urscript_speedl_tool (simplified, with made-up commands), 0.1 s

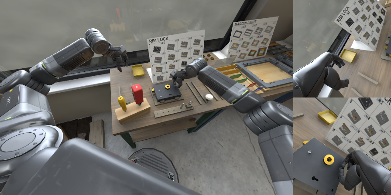R 185 504 450, 0 99 -13, -23 13 96, 0, tips 18 36 106, 19 55 108, 6 45 64, -10 42 57, -22 42 52. L -154 384 507, 0 100 0, -35 0 -94, 46, tips 15 -17 124, 23 -77 125, 6 -77 126, -10 -40 66, -22 -39 59. Base. Head 21 51. Camera 557, -2 82 58, 100 2 0

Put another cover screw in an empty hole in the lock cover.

right: speedl(in_tool([-0.001, -0.003, 0.007, 0.00, 0.00, 0.00]), a=5)
right: rq_move(255)
right: set_thumb([0.000, 0.000, 0.000])
right: set_index([0.000, 0.000, 0.000])
right: set_middle([0.000, 0.000, 0.000])
right: set_ring([0.000, 0.000, 0.000])
right: set_little([0.000, 0.000, 0.000])
left: speedl(in_tool([0.000, 0.000, 0.000, 0.00, 0.00, 0.00]), a=5)
left: rq_move(134)
left: set_thumb([0.000, 0.000, 0.000])
left: set_index([0.000, 0.000, 0.000])
left: set_middle([0.000, 0.000, 0.000])
left: set_ring([0.000, 0.000, 0.000])
left: set_little([0.000, 0.000, 0.000])
set_base([0.000, 0.000, 0.00])
set_head([0.00, 0.00])
